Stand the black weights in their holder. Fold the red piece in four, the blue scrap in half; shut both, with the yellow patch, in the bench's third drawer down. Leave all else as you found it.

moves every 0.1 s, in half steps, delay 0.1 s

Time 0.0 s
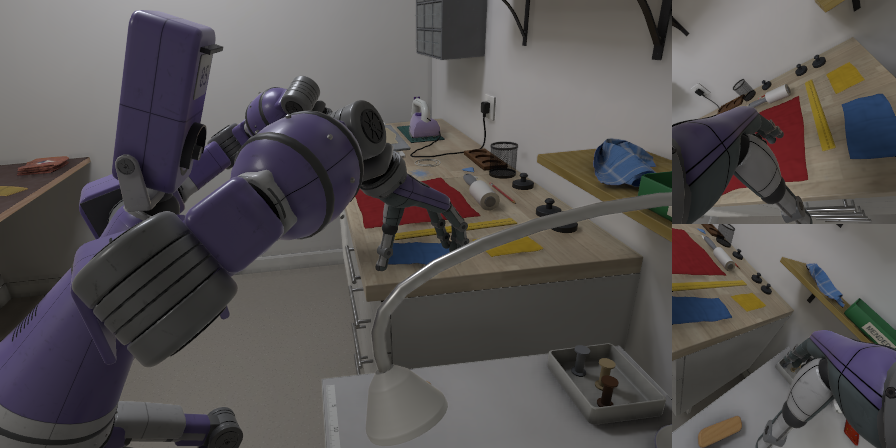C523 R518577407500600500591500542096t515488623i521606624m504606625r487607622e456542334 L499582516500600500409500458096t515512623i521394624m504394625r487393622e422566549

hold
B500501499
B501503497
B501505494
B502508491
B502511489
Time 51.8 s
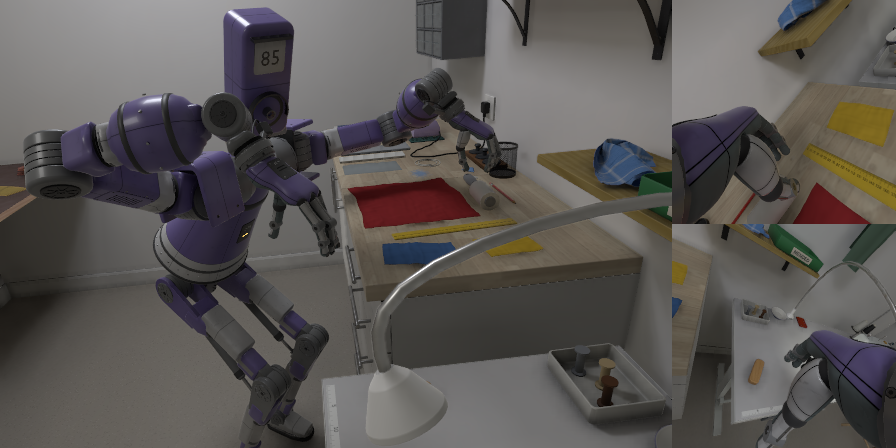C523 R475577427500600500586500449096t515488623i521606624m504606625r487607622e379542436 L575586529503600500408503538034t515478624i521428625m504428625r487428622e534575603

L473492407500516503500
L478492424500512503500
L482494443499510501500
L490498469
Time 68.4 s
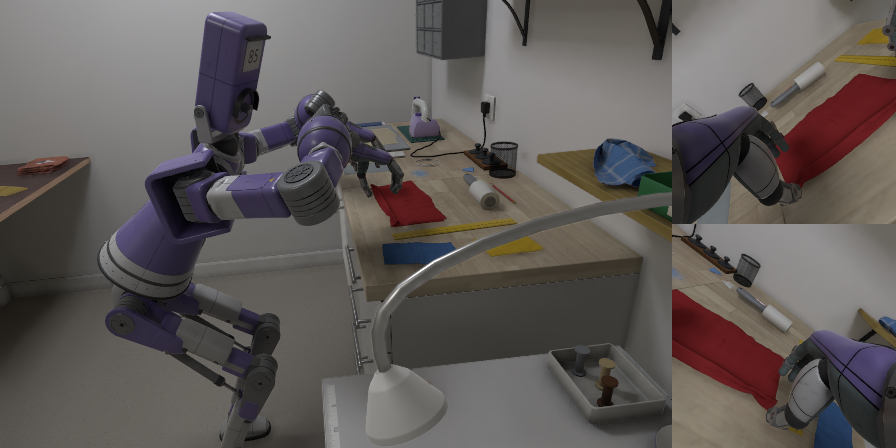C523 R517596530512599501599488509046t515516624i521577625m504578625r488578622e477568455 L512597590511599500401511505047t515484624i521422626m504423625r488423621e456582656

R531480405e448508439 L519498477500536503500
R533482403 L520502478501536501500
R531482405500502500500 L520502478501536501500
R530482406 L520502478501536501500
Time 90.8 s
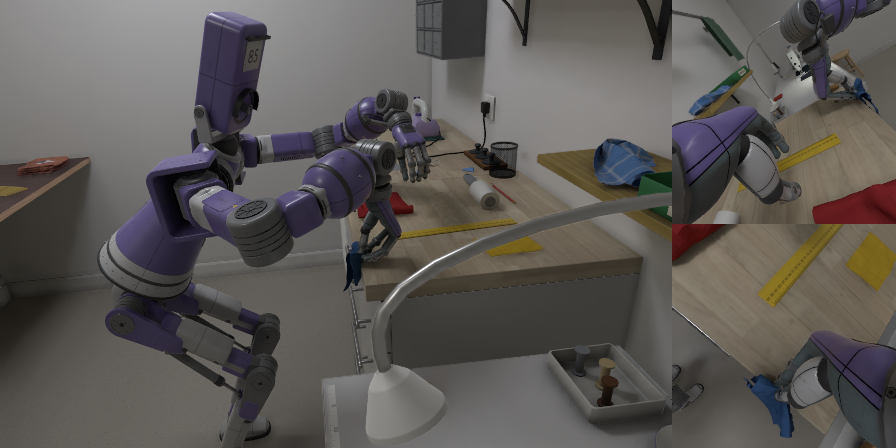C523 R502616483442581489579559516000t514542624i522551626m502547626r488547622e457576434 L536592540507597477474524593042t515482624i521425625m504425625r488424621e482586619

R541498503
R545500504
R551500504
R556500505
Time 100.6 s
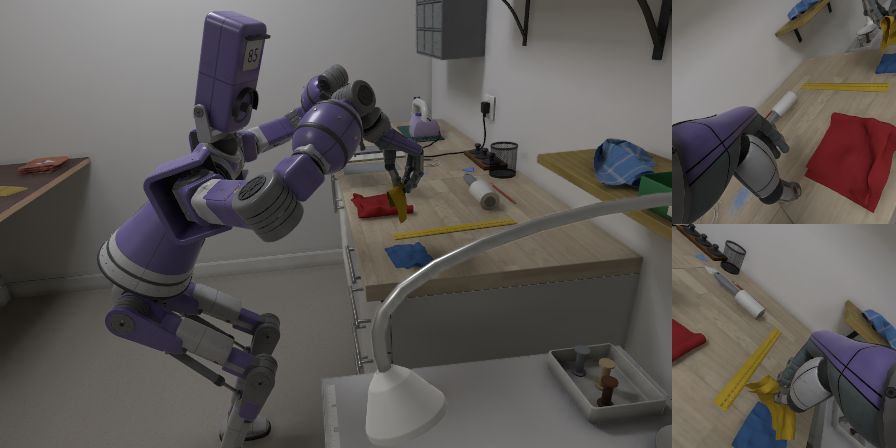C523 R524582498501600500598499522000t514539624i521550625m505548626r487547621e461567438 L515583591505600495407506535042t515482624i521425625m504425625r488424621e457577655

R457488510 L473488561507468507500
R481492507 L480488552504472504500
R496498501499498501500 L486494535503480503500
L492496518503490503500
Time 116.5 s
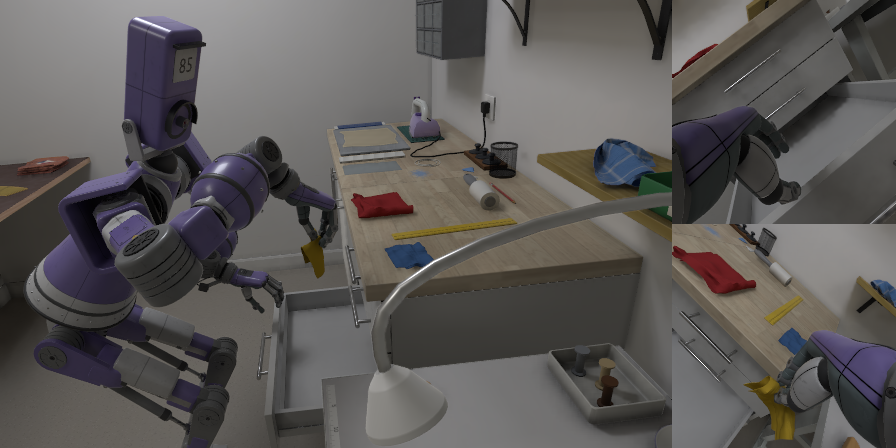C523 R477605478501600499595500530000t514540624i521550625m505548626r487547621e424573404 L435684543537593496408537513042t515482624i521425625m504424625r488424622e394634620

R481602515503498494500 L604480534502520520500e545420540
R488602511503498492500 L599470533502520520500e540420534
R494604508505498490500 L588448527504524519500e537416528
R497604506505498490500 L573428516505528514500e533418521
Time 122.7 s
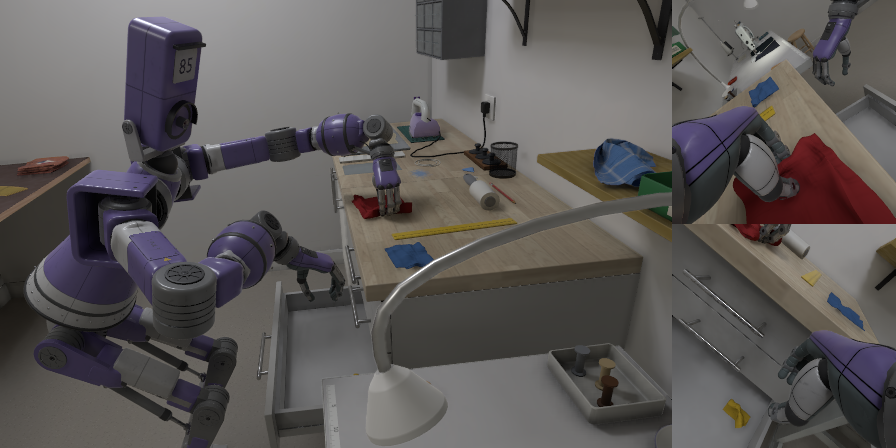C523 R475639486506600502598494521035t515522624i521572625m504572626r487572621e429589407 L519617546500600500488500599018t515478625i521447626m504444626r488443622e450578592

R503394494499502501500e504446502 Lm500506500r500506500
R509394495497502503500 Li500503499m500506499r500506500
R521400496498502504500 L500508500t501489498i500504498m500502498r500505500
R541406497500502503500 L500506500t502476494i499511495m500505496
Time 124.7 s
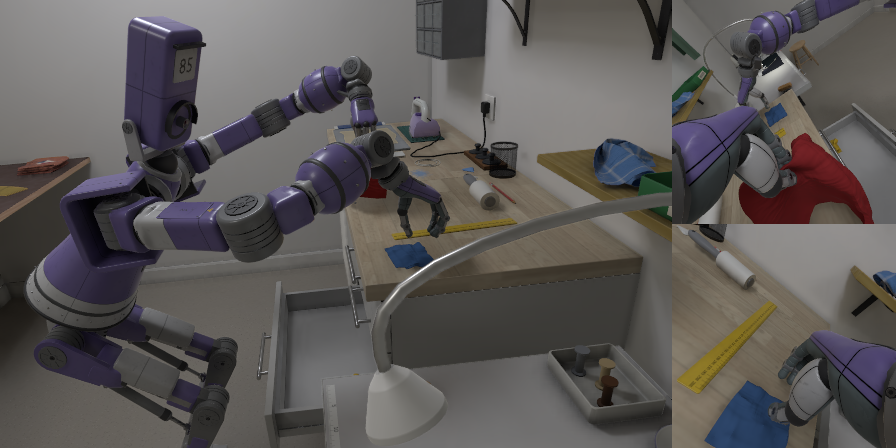C523 R533605486500600500599500516035t515522624i521572625m504572626r487572621e452574435 L506579563500600500488500599000t515469624i521454624m508453625r488453622e442560603

hold
L500500500
hold
hold
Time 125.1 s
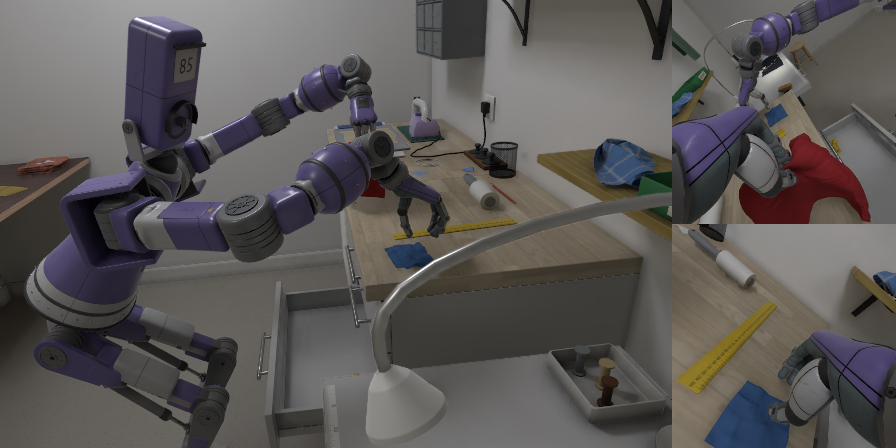C523 R533605486500600500599500516035t515522624i521572625m504572626r487572621e452574435 L506578563500600500488500599000t515469624i521454624m508453625r488453622e442559602

hold
hold
hold
hold
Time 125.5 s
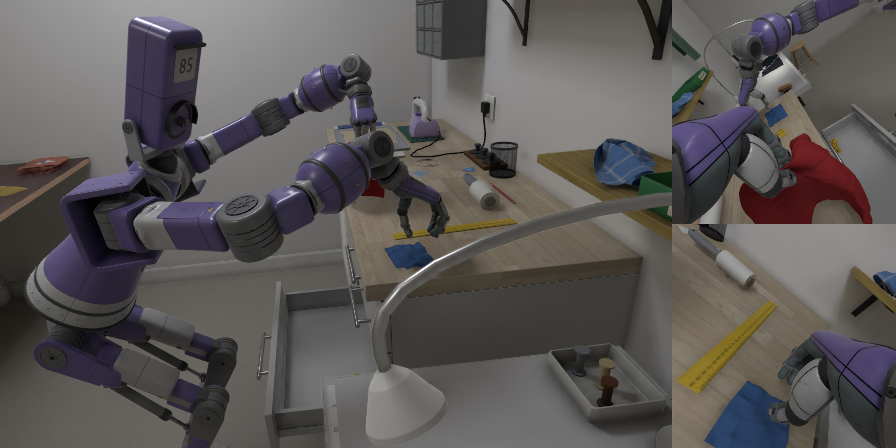C523 R533606486500600500599500516035t515522624i521572625m504572626r487572621e452574435 L506578563500600500488500599000t515469624i521454624m508453625r488453622e442559602

hold
hold
hold
hold
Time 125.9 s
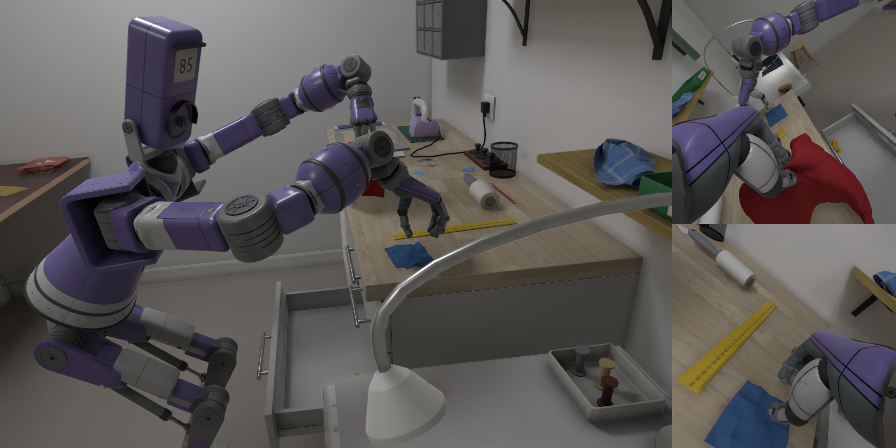C523 R533606486500600500599500516035t515522624i521572625m504572626r487572621e452574435 L506578563500600500488500599000t515469624i521454624m508453625r488453622e442559602

hold
hold
hold
hold
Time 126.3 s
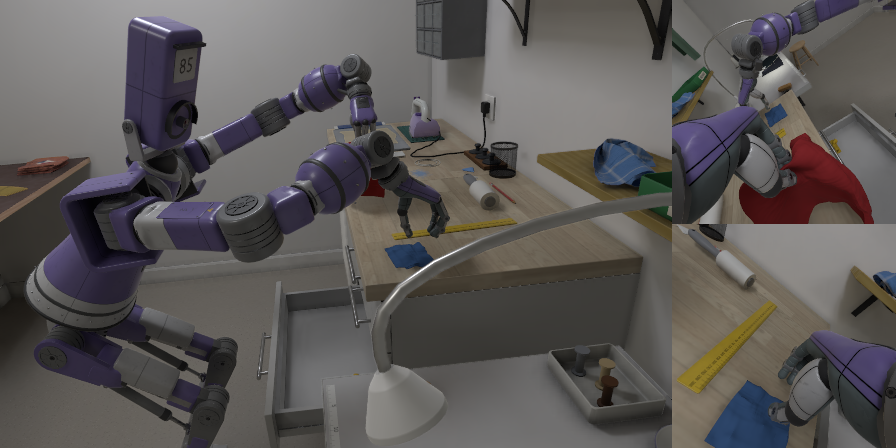C523 R533606486500600500599500516035t515522624i521572625m504572626r487572621e452574435 L506578563500600500488500599000t515469624i521454624m508453625r488453622e442559602

hold
hold
hold
hold
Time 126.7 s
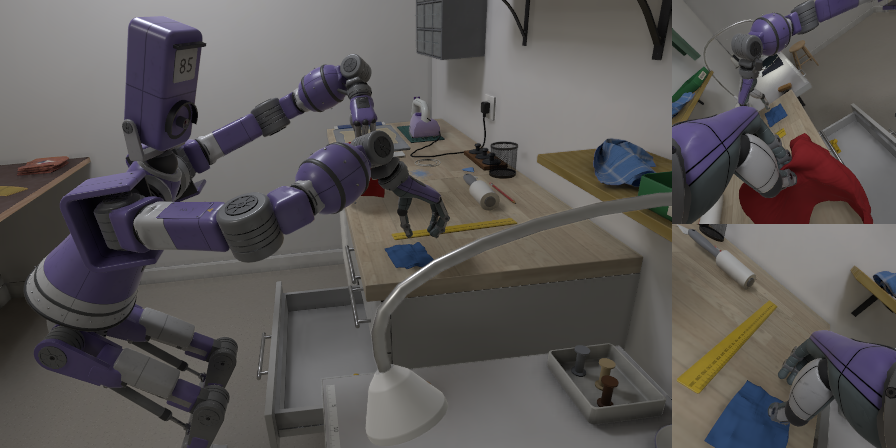C523 R533606486500600500599500516035t515522624i521572625m504572626r487572621e452574435 L506578563500600500488500599000t515469624i521454624m508453625r488453622e442559602

hold
hold
hold
R501516499 L484500504
R501532499 L466502507
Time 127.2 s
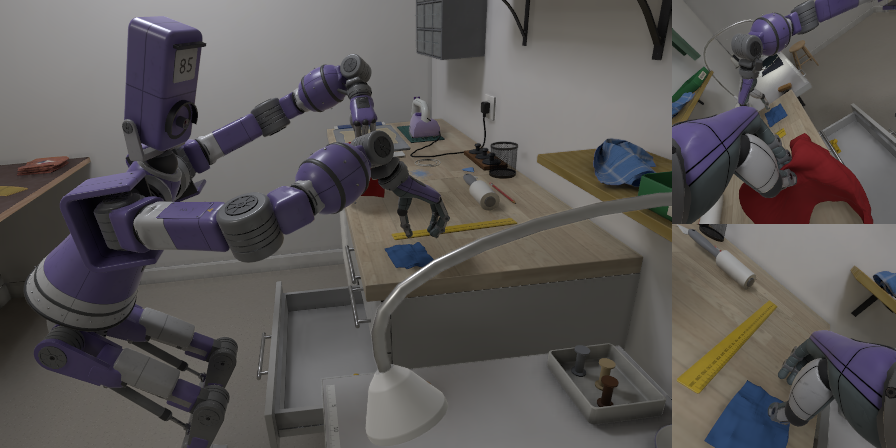C523 R533606486500600500599500516035t515522624i521572625m504572626r487572621e452574435 L506578563500600500488500599000t515469624i521454624m508453625r488453622e442559602

R499544499 L440504515
R499548499 L417506520500502500500
R500540500e499512496 L403506523e432514580
R499530501 L400506522
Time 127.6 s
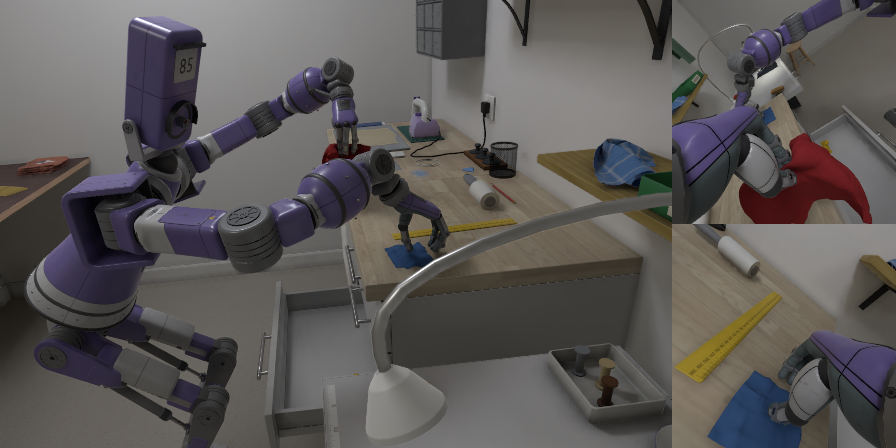C523 R533615485500600500599500516035t515522624i521572625m504572626r487572621e452579433 L492579567501600500489500599000t515469624i521454624m508453625r488453622e434563616

R500516500 L402504524499502501500
L409504523
L433504516
L456504509500502503500
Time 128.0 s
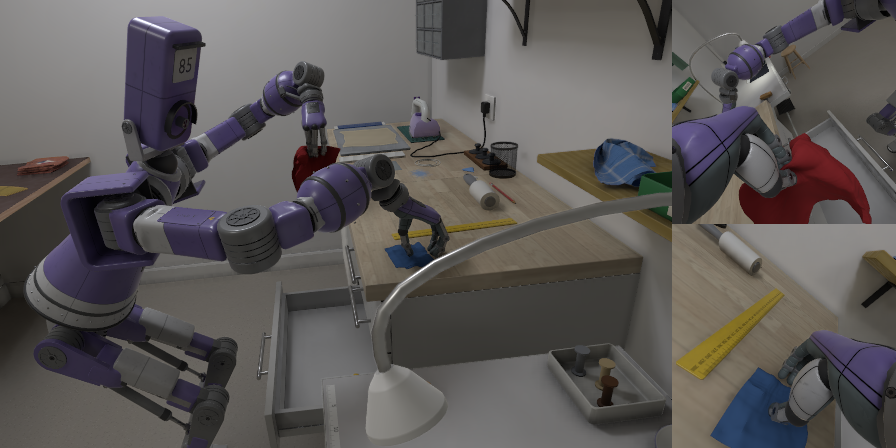C523 R533617485500600500599500516034t515522624i521572625m504571625r487572621e452579433 L471580572501600500489500599000t515469624i521454624m508453625r488453622e419567630

L479502504
hold
hold
hold
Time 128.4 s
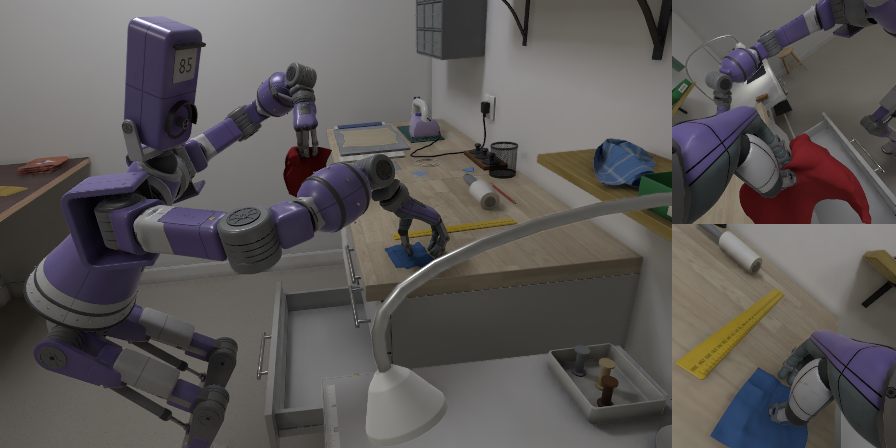C523 R533617485500600500599500516034t515522624i521572625m504571625r487572621e452579433 L467581573500600500490500599000t515469624i521454624m508453625r488453622e415568633

hold
Rt501500501
Rm500499500
R499508499t500504501i500496501m500495500r500495500 L500510500
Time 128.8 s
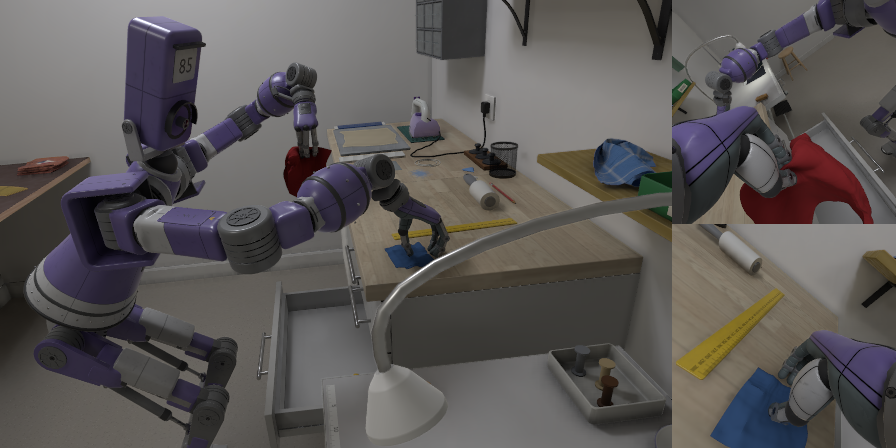C523 R533617485500600500599500516034t515522624i521572625m504571625r487572621e452579433 L467581573500600500490500600000t515469624i521454624m508453625r488453622e415568632

R496510498t500505500i500496500 L500526500
R494510500t500506500i500495500m500495500r500495500 L501550501e486518511
R496510498t500506500i500494500m500495500r500495500 L501576501e477524516
R496510498t501506500m500495500r500495500 L501592501
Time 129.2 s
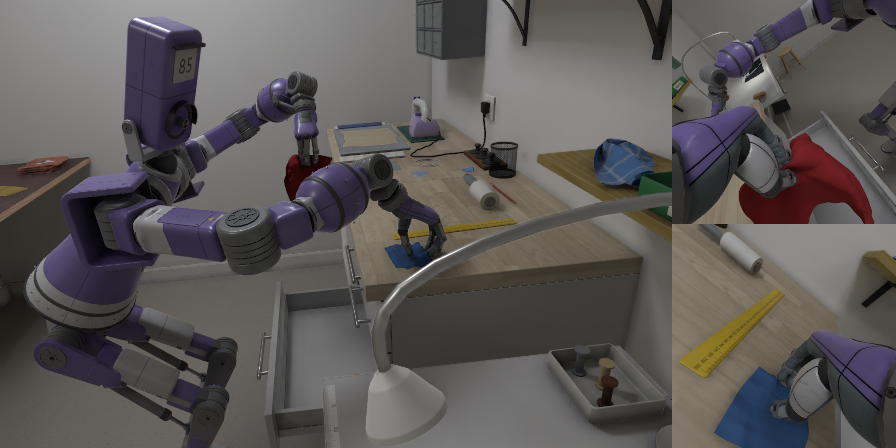C523 R532617486500600500599500516025t514526625i521567625m504566625r487567621e452579433 L467589573500600500490500599000t515469624i521454624m508453625r488453622e413570634

R496510498t501506500i500495500m500495500r500495500 L500602500
R496510498t501506500i500494500m500495500r500495500 L499602501
R496510498t501506500i500494500m500495500r500495500 L499606501
R494510497t501506500i500494500m500494500r500495500 L499606501e483528508
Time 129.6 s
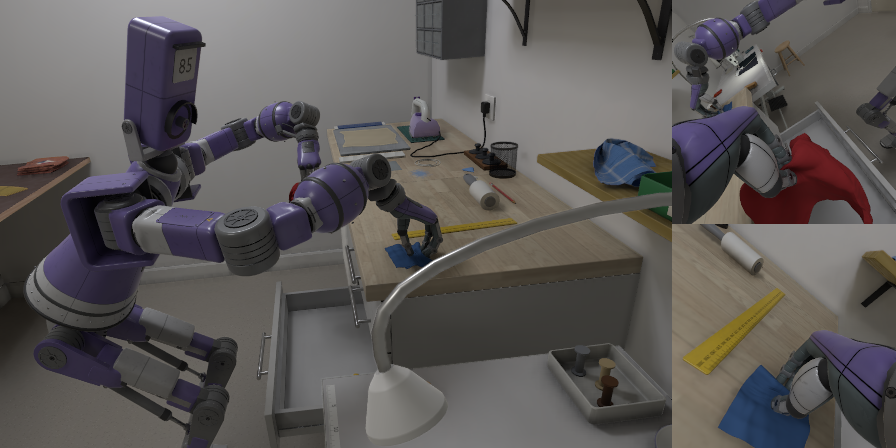C523 R531617485500600500599500516013t514532625i521560626m504560626r487560622e451579432 L466610573500600500490500600000t515469624i521454624m508453625r488453622e409577637

R494510497t501507500i500494500m500494500r500495500 L500606500e484524507
R496510498t500507500i500494500m500494500r500495500 L500604500e490528504
R496510498t500507499i500493499m500494499r500495500 L499604501e496528501
Rt500508499i500493498m500494499r500495500 L500604503
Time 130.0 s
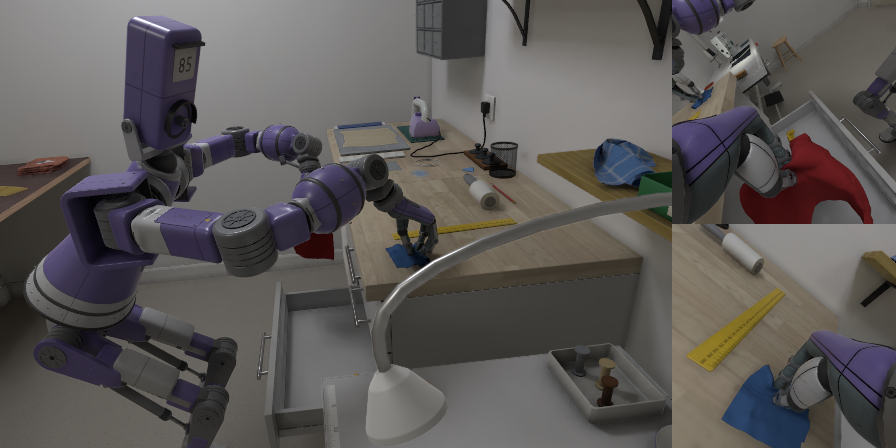C523 R530617485500600500599500516000t514538625i521554626m504553626r487554622e451579431 L466634573500600500490500600000t515469624i521454624m508453625r488453622e406584638

Rt501506499i500496499m500498499r500494500 L501602501
Rt502517494i499490496m500496497r500495500 L499602501
Rt504529487i498483493m501492496 L500594500
R497504497t505537481i497478490m501489495 L500590500501500499500e514526489
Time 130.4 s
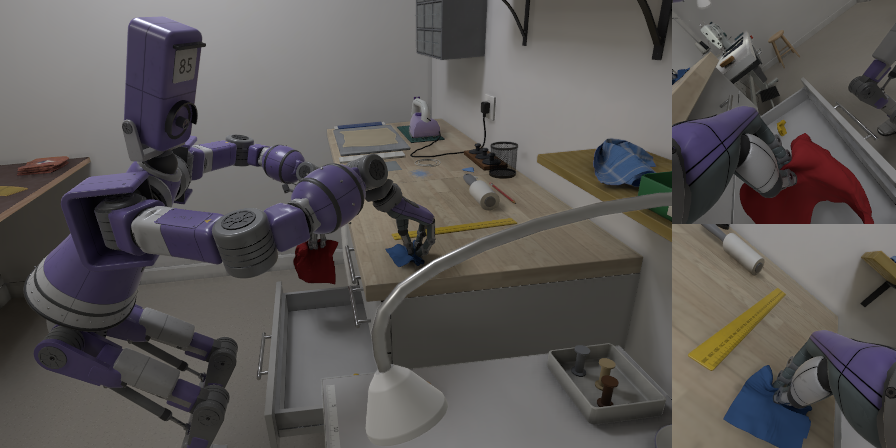C523 R530617485500600500599500516000t514540625i521553626m504551625r487548622e450579430 L466656574500600500490500600000t515469624i521454624m508453625r488453622e407591637

R492490497t505536481m501489495 L500588500503500500500
R485470495 L501582499504500499500
R480448497 L499582499504500499500
R475438496i496477489 L500576489507500499500
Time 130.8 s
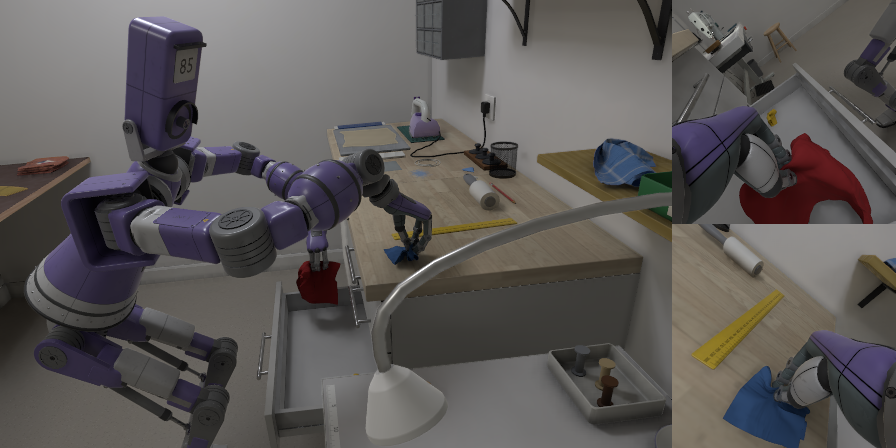C523 R527613484500600500599500516000t515542625i523553626m503549625r487547622e450578429 L466675573500600502490498600000t515469624i521454624m508453625r488453622e410597634

R475436496t505535482 L502568470511500500500
R479446495 L504554452516500502500e548520466
R484458498e494474497 L506544439518500502500e556514458
R492476500 L509538434520500501500e560516449
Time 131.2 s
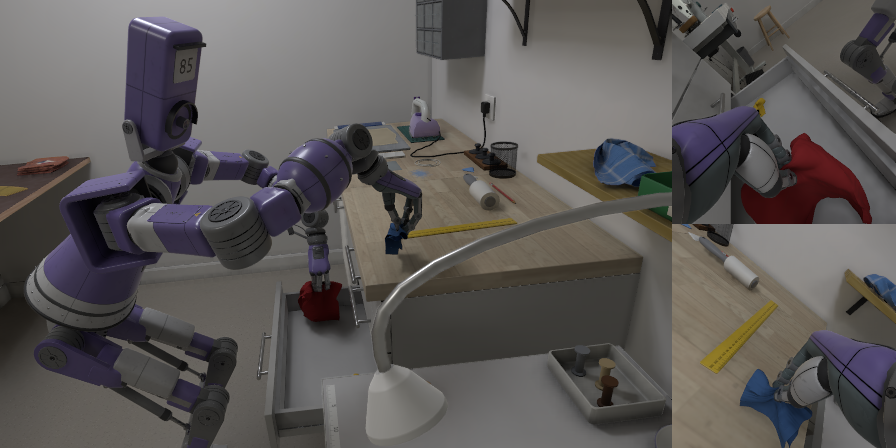C523 R522600484500600500599500516000t515542625i522553626m503549625r487547622e448573427 L466689566498599511490489599000t515469624i521454624m508453625r488453622e417604629

L508540432520500501500e557520444
R500500500 L506540437518500502500e553522442
L508540438516500502500e547524439
L506544439514500500500e543528435
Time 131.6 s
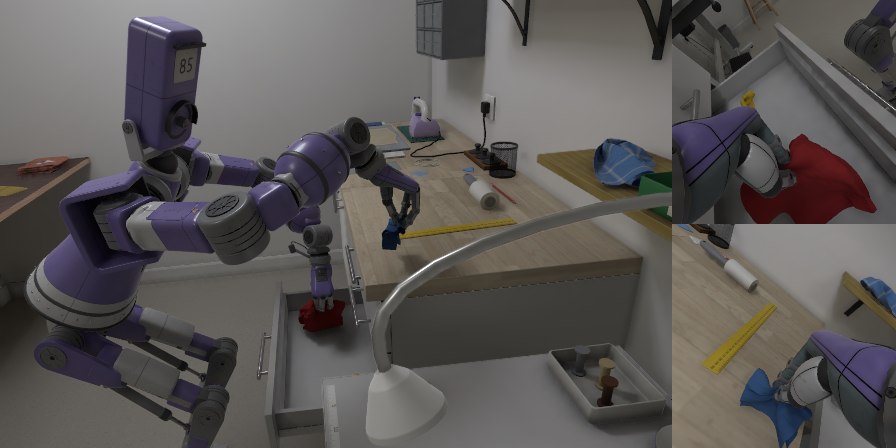C523 R522598484500600500599500516000t515542625i522553626m503549625r487547622e448571427 L468698553497597525491475596000t515469624i521454624m508454625r488453622e429608617

L505546441514500500500
L505548444516500502500
L506546448514500500500
L506544451514500500500
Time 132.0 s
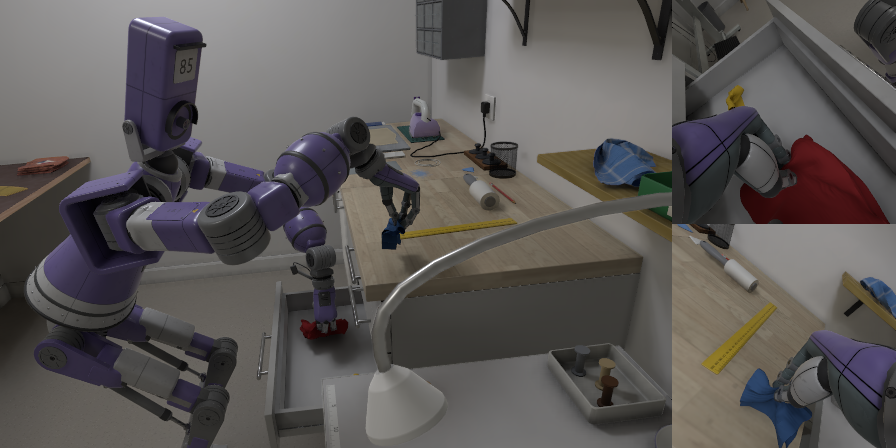C523 R522598484500600500599500516000t515542625i522553626m503549625r487547622e448571427 L469708540496593536491464593000t515469624i521454624m508454625r488453622e438615601

L504542452514500500500
L503534456513500499500
L504524463510500499500
L504514475506500500500
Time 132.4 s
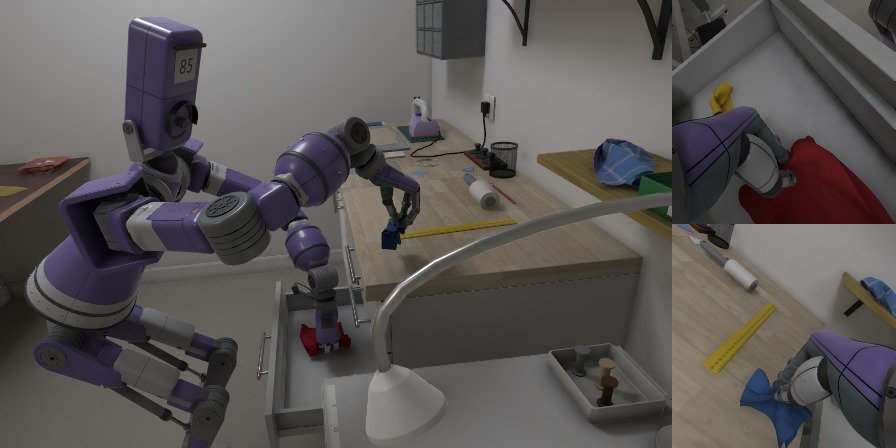C523 R522598484500600500599500516000t515542625i522553626m503549625r487547622e448571427 L470716531495589545491455589000t515469624i521454624m508454625r488453622e441621586

L502506490503500500500
hold
hold
R497500500
R483500497500498500500 L500498500t503472489i498513493m497506496r500497500
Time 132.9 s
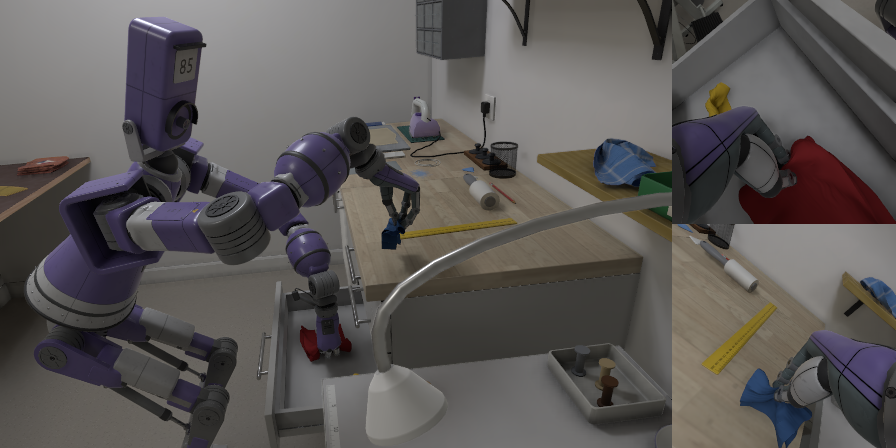C523 R522598484500600500599500516000t515542625i522553626m503549625r487547622e448571427 L470717529495588547491453588000t515469624i521454624m508454625r488453622e441622580

R466500493500494500500 L500496497t501489496i500495500m497494499r500491500
R441498490500488500500 L502496493493500498500t500507500i500479502m498480501r499473502
R418498489500482500500 L502496487483500499500t500514501i500476501m500476501r500479500
R404498486500480500500e451502442 L501498483473500498500t499520502i499476500m500480500r501487499e491504525
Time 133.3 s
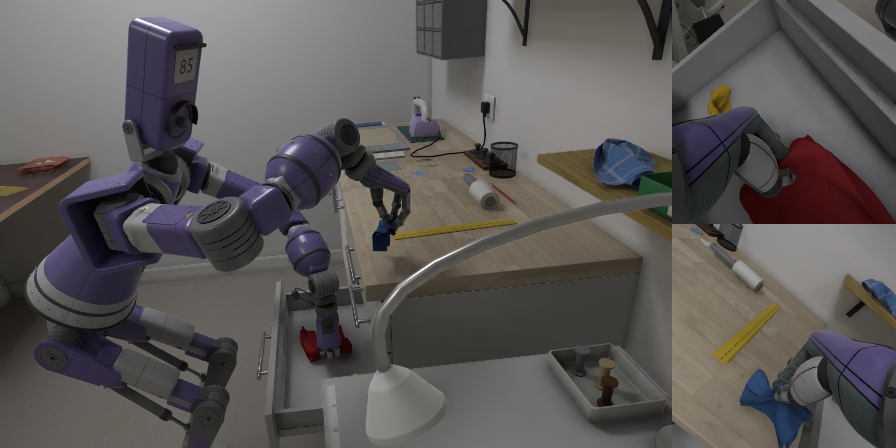C523 R514598483500600500598500520000t514542625i522553626m503549625r487547622e444572422 L470717528496589545491455589004t516465622i521447625m504446625r487442623e441622581

R399498486500478503500e445500442 L501500480466500496500t500511501i500487499m500487499r501493498e485508531
R396500486500478503500 L501498480463500496500t500503500m500494500
R394506484500476503500 L503494480463500496500i500499500
R403522484500472503500 L502472484470500498500
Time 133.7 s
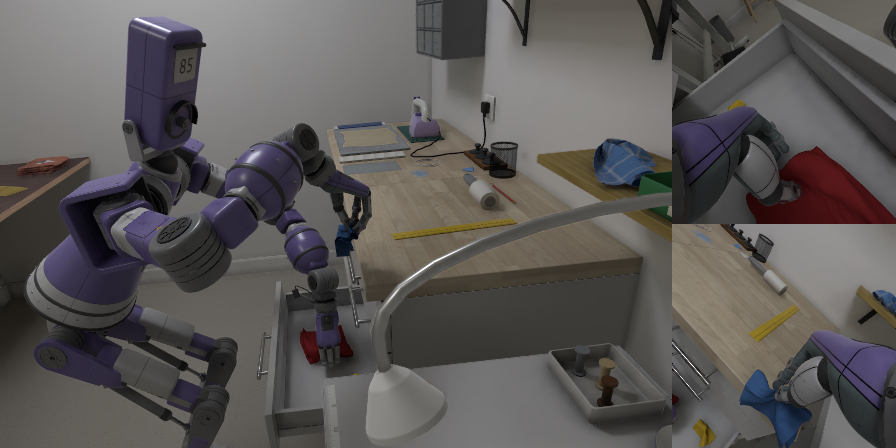C523 R493598480501600500594499535000t514542625i522553626m502549625r487547622e432573409 L471716523498597523490477597043t515483624i521425625m504425625r488426621e438624587

R414542487501468501500t505535482 L500448492477500496500
R431566491501464501500 L500430503480496497500
R452582496500464503500 L494426517484492498500
R468594498499464501500 L483440543486482497500e471466580
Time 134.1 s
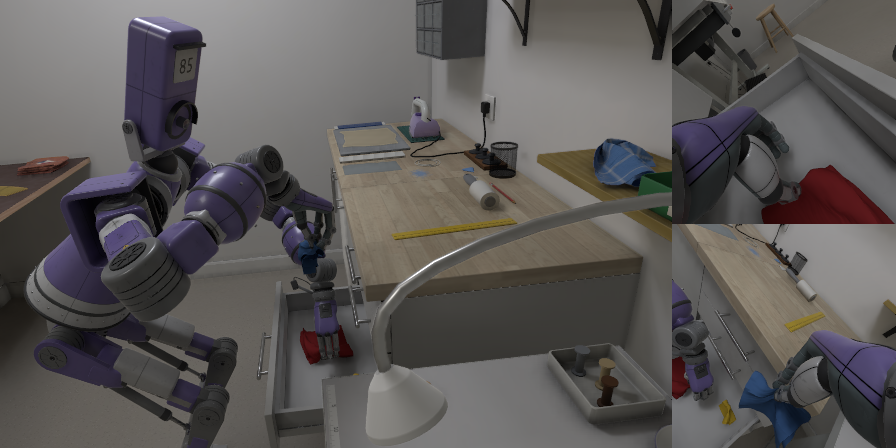C523 R474606477501600500583499556000t514542625i522553626m502549625r487547622e418578400 L471707520500600504489496599042t515482624i521424625m504424625r488425621e435623597

R479600498500464500500 L472460567489470497500
R483602499501464501500 L466474581489466497500
R483604499501464501500 L466480584490466495500
R484602498500464500500e494520500 L468482582492466497500
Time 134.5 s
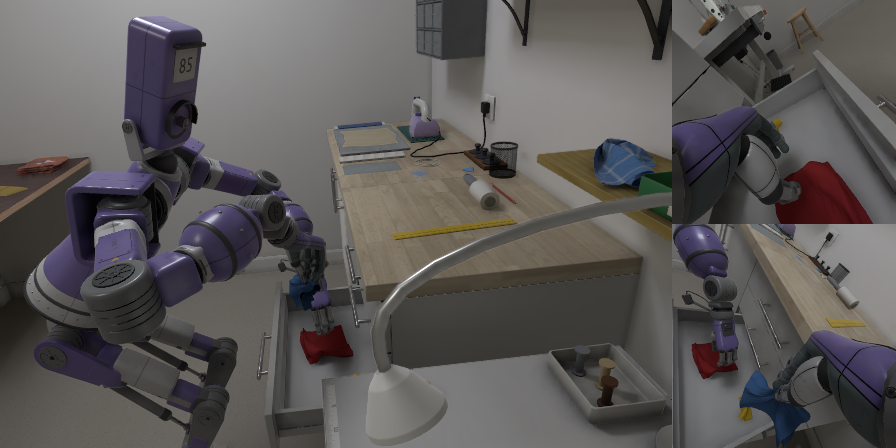C523 R468628477500600500565500576000t514542625i522553626m502549625r487547622e411584397 L466696533504600495470506595042t515482624i521424625m504424625r488425621e424617616

R484604498500464500500e503520503 L466482584492464497500
R484604501500464500500e511524506 L466482584490464495500
R483604499500464500500 L466482584490464495500
R483604499499464499500 L468482582492464497500
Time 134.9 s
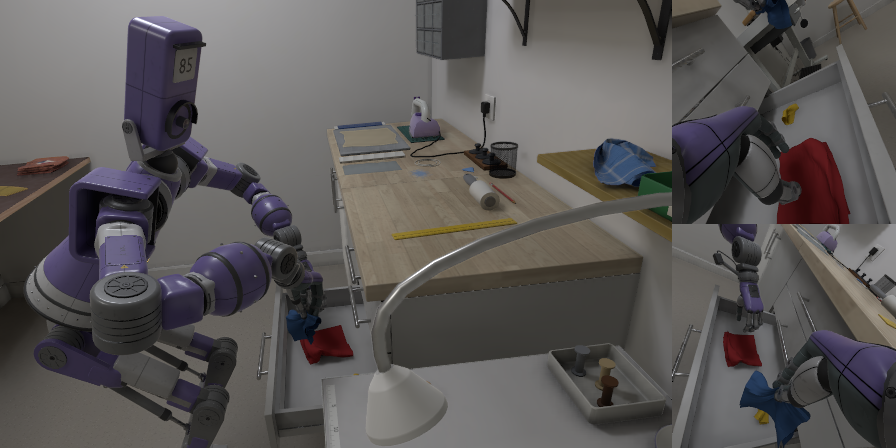C523 R465650477500600500542500591000t514542625i522553626m502549625r487547622e412589397 L459692551509599490447513584042t515482624i521424625m504424625r488425621e405614631

R483602499499466499500 L471484577492468497500
R486600500500470500500 L475488562494474497500
R489596500499474501500 L483490543496482498500
R494590500497484500500e525536523 L492496521499492499500
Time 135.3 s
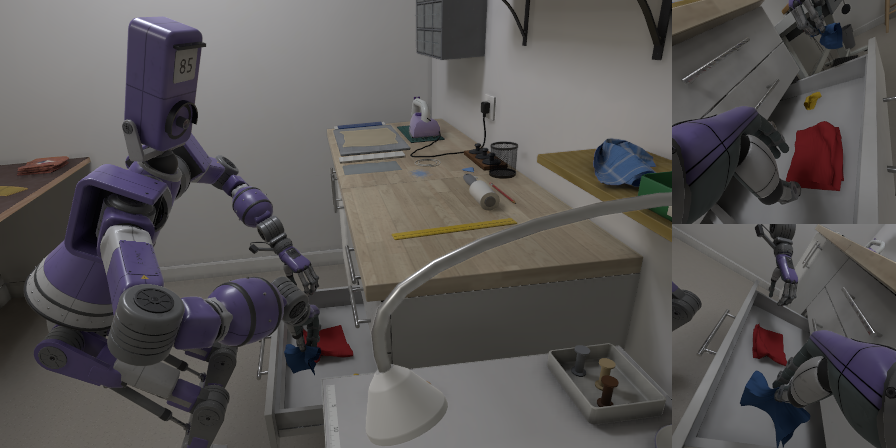C523 R461673477500600500518500598000t514542625i522553626m502550625r487547622e416597400 L453688567514598487429520568042t515482624i521425625m504424625r488425621e387609638

R497586500496494498500e522534523 L498500507
R500584500494498500500e520536525
R500580503493500501500e522536526
R507572519487500501500
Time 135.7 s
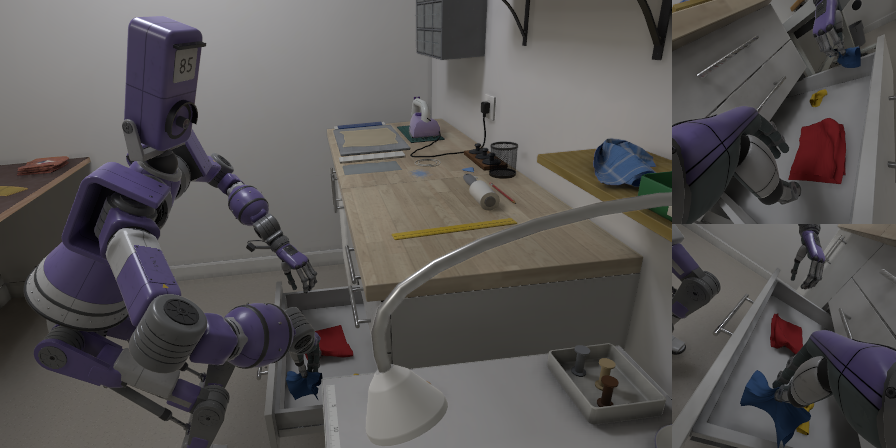C523 R460692477499600497511503599000t514542625i522553626m502550625r487547622e421605405 L452687570516598487427521565042t515482624i521425625m504424625r488425621e384607639

R512558536482500501500
R514546550476500501500
R515538557473500501500
R517534556474500502500
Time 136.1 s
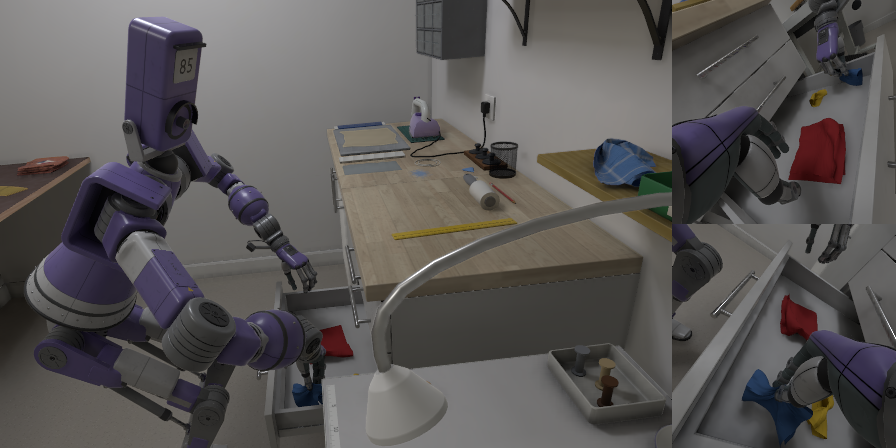C523 R462706483498599484510516598000t514542625i522553626m502550625r487547622e430613416 L452687570516598487427520565042t515482624i521425625m504424625r488425621e384607639

R517534556476500501500
R514534553476500501500
R513532551477500502500
R513528548477500502500e531518583
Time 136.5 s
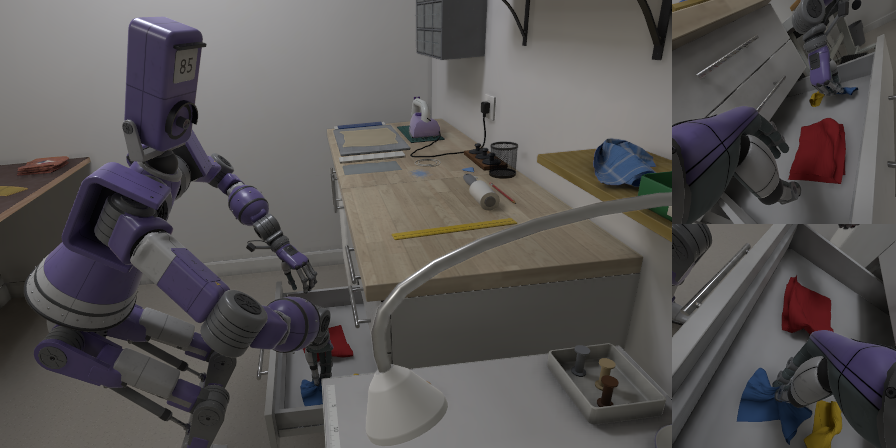C523 R466713494496594466510534593000t514543625i522553626m502550625r487547622e440620432 L452687570516598487427520565042t515482624i521425625m504424625r488425621e384607639

R511524544480500502500e526514580
R511514541484500501500
R509506533489500500500
R505502520
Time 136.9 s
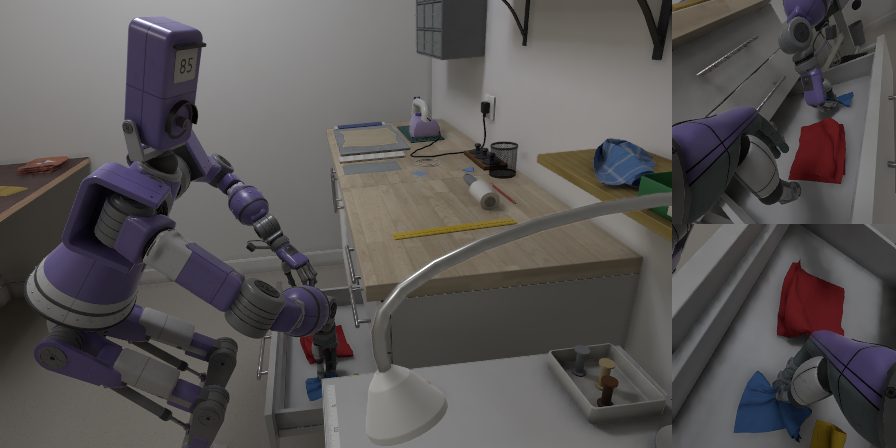C523 R468718504494588452510548587000t514543624i522553626m502550625r487547622e445624450 L452687570516598487427520565042t515482624i521425625m504424625r488425621e384607639

hold
hold
hold
R500488492506500500500
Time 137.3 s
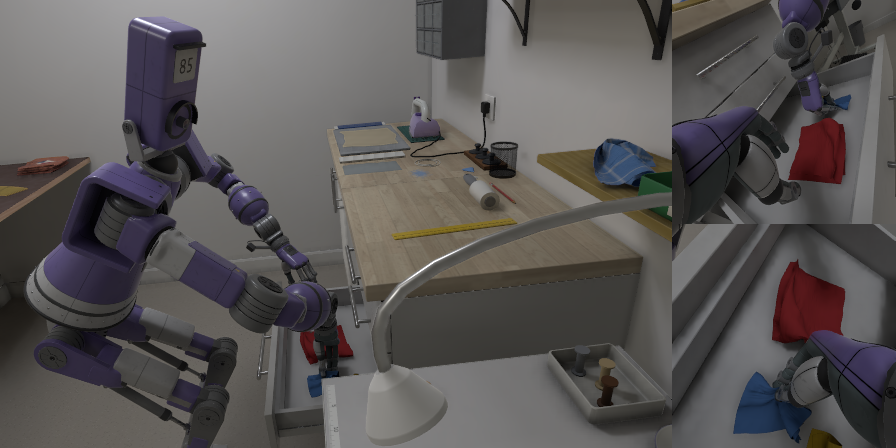C523 R469718506494586450510550586000t514543624i522553626m502550625r487547622e446624453 L452687570516598487427520565042t515482624i521425625m504424625r488425621e384607639

R501474480510500499500
R499462470517500498500
R497454462523500498500
R497454453523500498500
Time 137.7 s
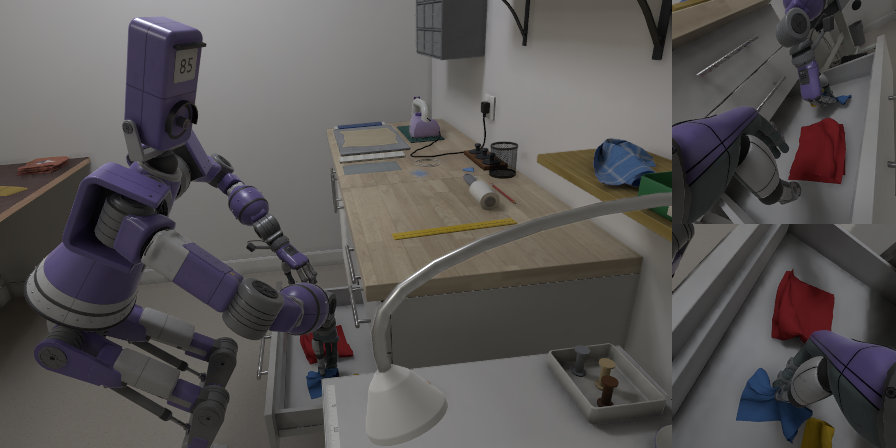C523 R469712502496591459510541590000t514543624i522553626m502550625r487547622e445621444 L452687570516598487427521565042t515482624i521425625m504424625r488425621e384607639

R496460449521500499500
R495468445518500499500
R493476440516500499500e468472437
R493482438514500500500e466472441
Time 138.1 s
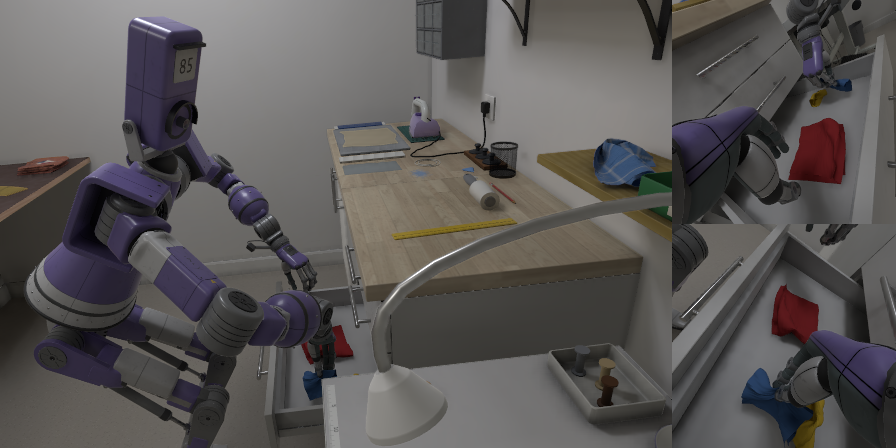C523 R468704491497596473511527596000t514543625i522553626m502550625r487547622e438616426 L452687570516598487427521565042t515482624i521425625m504424625r488425621e384607639

R492486439513500499500e463476447
R493490449510500499500
R495492463507500499500
R499496482
